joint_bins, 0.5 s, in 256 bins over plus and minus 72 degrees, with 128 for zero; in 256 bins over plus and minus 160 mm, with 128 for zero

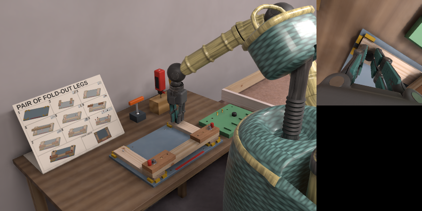R joints 129 23 36 98 128 55 109, 777 -137 55, 1 1 -100, -90 -44 -1, 20. Torso joints 504. Camera -418 644 862, 77 -44 -46, -52 -85 -5

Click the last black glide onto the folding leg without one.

129 128 128 128 128 128 128 76 128
